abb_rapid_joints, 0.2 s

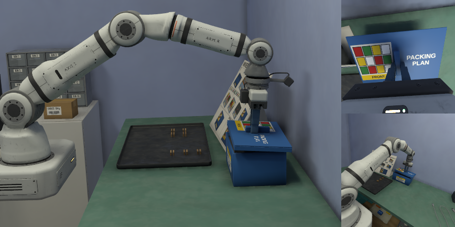R joints 3 52 56 3 76 -5, 745 -31 141, -7 5 -100, 1 -100 -5, 13. Torso joints 472. Base. Camera 572 -1500 520, -4 98 -22, 100 4 -4
MoveAbsJ [3.4,51.7,56.0,2.6,76.5,-4.8], vmax, fine, tool0;
g_MoveTo 13.5;
Set_torso [472.4];
Set_base [0.0,0.0,0.0];

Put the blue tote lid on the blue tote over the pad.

MoveAbsJ [2.8,51.5,57.3,3.3,75.9,-4.5], vmax, fine, tool0;
g_MoveTo 0.0;
Set_base [0.1,0.1,0.0];
